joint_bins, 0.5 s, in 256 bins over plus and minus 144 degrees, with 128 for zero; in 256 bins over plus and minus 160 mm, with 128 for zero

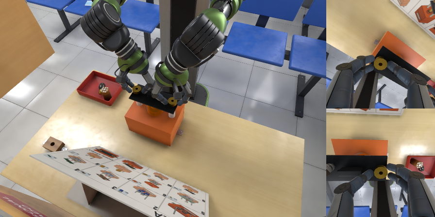R joints -17 8 91 36 -86 110, 500 -30 189, 0 -3 -100, -2 -100 3, 30, tips 0 -25 145, 12 22 147, -12 23 146. L joints -9 6 93 33 -80 120, 517 95 190, -2 3 -100, 36 -93 -4, 27, tips 0 23 144, 12 -22 146, -12 -22 146. Torso joints 805. Base. Camera 888 181 693, -54 -17 -82, -28 96 -2

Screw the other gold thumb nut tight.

127 133 122 127 113 107 67 128 128 128 128 129 128 128 129 128 124 126 131 111 137 158 64 128 130 129 128 126 128 128 126 129 128 128 128 128
